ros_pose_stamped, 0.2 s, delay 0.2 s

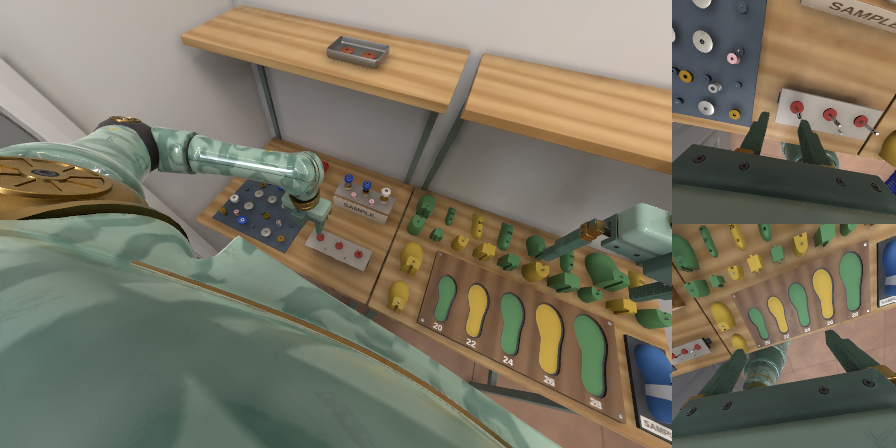R 406 -243 292, 0 0 -100, 0 -100 0, 110. L 321 262 95, 1 0 -100, 10 -99 0, 41. Base. Head 32 59. Camera 94 35 631, 43 27 -86, 54 -84 0
right_pose: {position: {x: 0.4056, y: -0.2430, z: 0.2921}, orientation: {x: -1.000, y: 0.000, z: 0.001, w: 0.000}}
right_gripper: {position: 0.1100}
left_pose: {position: {x: 0.3208, y: 0.2617, z: 0.0955}, orientation: {x: 0.999, y: 0.052, z: 0.003, w: 0.000}}
left_gripper: {position: 0.0412}
base: {forward: 0.0000, left: 0.0000, turn_left: 0.000}
head: {pan: 0.566, tilt: 1.034}

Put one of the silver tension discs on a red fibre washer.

right_pose: {position: {x: 0.4052, y: -0.2423, z: 0.2923}, orientation: {x: -1.000, y: 0.000, z: 0.000, w: 0.000}}
left_pose: {position: {x: 0.2824, y: 0.3513, z: 0.0749}, orientation: {x: 0.999, y: 0.053, z: 0.001, w: 0.000}}
base: {forward: 0.0001, left: 0.0000, turn_left: 0.000}
